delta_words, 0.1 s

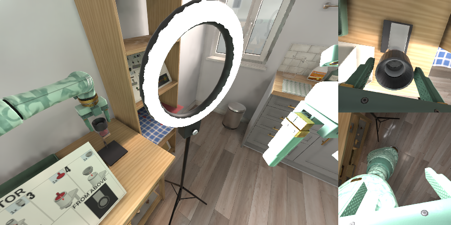R 225 183 116, 0 100 1, 100 0 1, 110. L -328 419 439, -1 100 -1, 65 1 76, 73. Base. Camera 666, 0 62 78, 100 0 0

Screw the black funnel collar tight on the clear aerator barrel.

R right 0 L right 0 tipaway 0
